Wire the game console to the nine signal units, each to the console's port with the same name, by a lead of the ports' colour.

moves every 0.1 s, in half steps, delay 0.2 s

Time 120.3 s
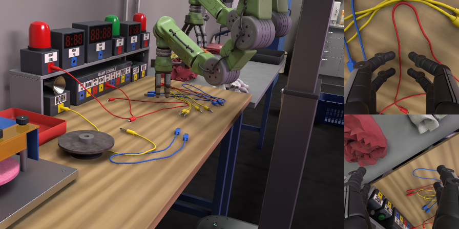C519 R535571729500600500562500421126t518426647i518574647m482574647r482426647e580535673 L504607624504600501507500400023t518520647i518480647m482480647r482520647e551568570

hold
hold
L491482496
L476466495500498500500
L448462494500482500500
L421466493499464503500
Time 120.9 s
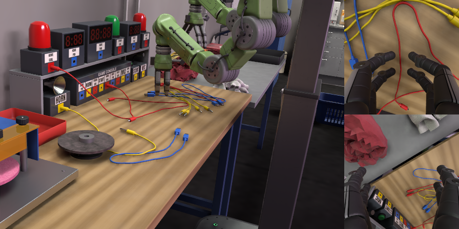C519 R535571729500600500562500421126t518426647i518574647m482574647r482426647e580535673 L500603624504600501510500400023t518520647i518480647m482480647r482520647e549566571

L404474492499454503500
L400488492501450502500
L398498493499450503500
L400508492499450503500
L409520491499452503500
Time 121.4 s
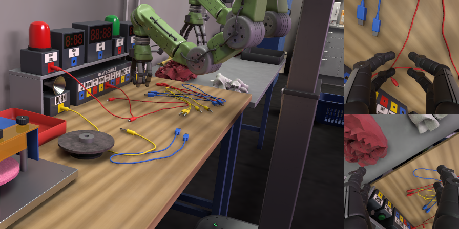C519 R535571730500600500562500421126t518426647i518574647m482574647r482426647e581535673 L476599623503600501547500412023t518520647i518480647m482480647r482520647e533562579

L423532492499458503500
L450536495499474503500
L477532497
L496518498
L502504499
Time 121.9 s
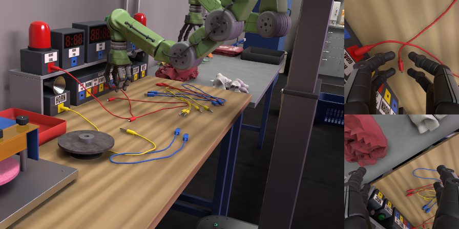C519 R535571729500600500562500421126t518426647i518574647m482574647r482426647e581535673 L458607622502600501571499429023t518520647i518480647m482480647r482520647e522561582

Le506478494
L502498499501500502500
hold
hold
L503516498
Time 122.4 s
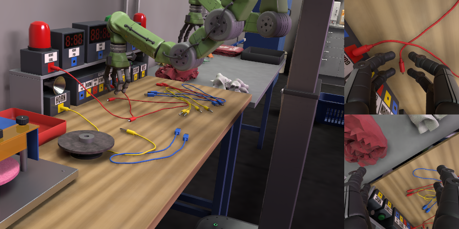C519 R535571729500600500562500421126t518426647i518574647m482574647r482426647e581535673 L458607622501600501571500429023t518520647i518480647m482480647r482520647e522561582

L505532497502498499500t500497500i500503500m500503500r500497500
L505534497t500495500i500505500m500505500r500495500
L502524496t500495500m500505500r500495500
L502520496t500495500i500505500m500506500r500495500
L502518496t500496500i500505500m500505500r500495500
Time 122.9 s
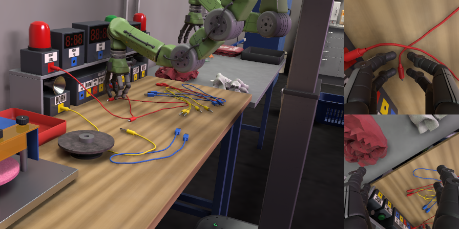C519 R535571729500600500562500421126t518426647i518574647m482574647r482426647e581535673 L459614622502600502571500430014t518515647i518485647m482485647r482515647e523563581

L503512498t500496498i500505498m500506498r500494498
L502514496t500492496i500511495m500512495r500487495
L502514496t500489495i500516492m500518492r500482492
Lt500490496i500514494r500482493
Lm500517493
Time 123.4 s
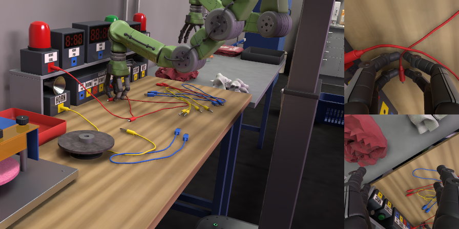C519 R535571729500600500562500421126t518426647i518574647m482574647r482426647e580535673 L459615622500600502571501430000t518506644i518495643m482488645r482512645e524563581

hold
Lm500517493
L504512495
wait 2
L509494492501506497500
L514478489501516497500
L516460488500542500500
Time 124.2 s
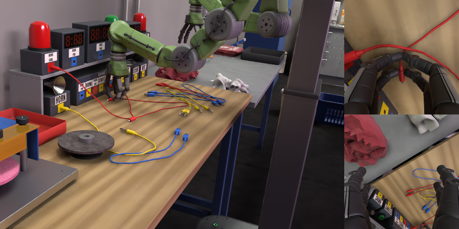C519 R535571730500600500562500421126t518426647i518574647m482574647r482426647e580535673 L459615622501600501570500429000t518506644i518495643m482488646r482511646e524563581

L519452484499570503500m500518492r500482492
L518452480499584503500
L516460472499586503500t500493497i500510495
L502480464499586503500
L489500462499584503500
